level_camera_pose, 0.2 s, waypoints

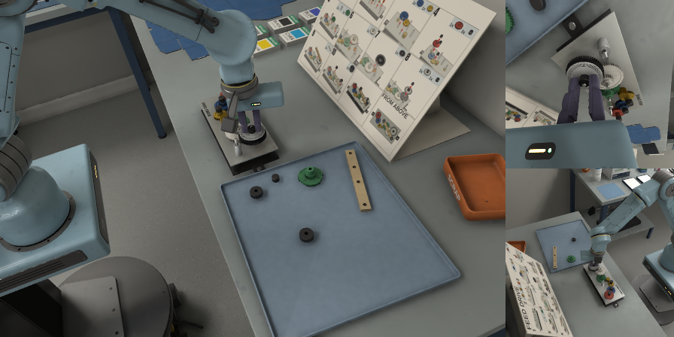R -74 513 596, 1 100 1, -100 1 -3, 15. Base. Camera 589, -9 73 68, 99 12 0
R482628399501600501400501497015 B500500500

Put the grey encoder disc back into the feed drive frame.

R482630399501600500400501497009
